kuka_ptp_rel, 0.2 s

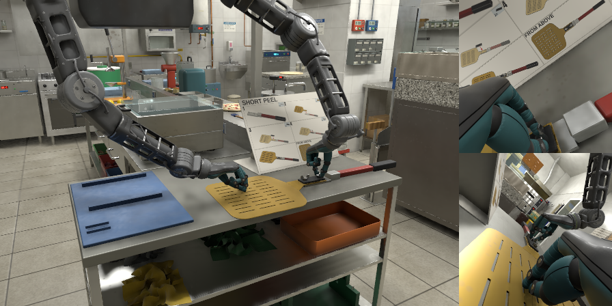R joints 13 -3 -97 50 61 21 -43, 184 248 12, 25 48 -84, 18 83 53, 0, tips 15 51 122, 25 53 126, 6 54 126, -10 41 62. L joints 33 58 -84 62 -95 76 3, 262 530 34, -1 0 -100, 100 -3 -1, 2, tips 16 -34 124, 16 -59 125, 7 -44 67, -10 -40 59. Torso joints 669. Base. Camera 1094 -365 484, -81 51 -30, 53 85 -1

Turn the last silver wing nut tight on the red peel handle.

L: PTP_REL {A1 1.32, A2 1.56, A3 -4.34, A4 7.55, A5 -11.79, A6 -1.51, A7 -5.04}
L: GRIP(0.0)
L: SET_middle({middle_x 0.0, middle_y 0.0, middle_z -0.9})
